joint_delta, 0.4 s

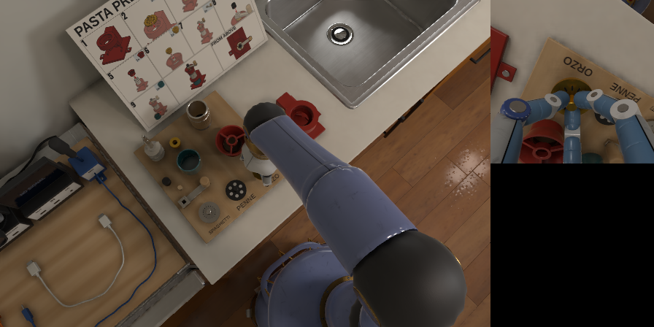R joints -16 13 -22 118 6 49 -104, 436 -24 971, 0 0 -100, -8 100 0, 7, tips 0 -12 146, 9 5 146, -9 6 146. Torso joints 524. Base. Camera 258 127 1759, 26 -15 -96, -59 -81 -3

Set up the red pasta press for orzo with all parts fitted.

R589513461367503623350493t500514493i481490488m518488487 B500500500
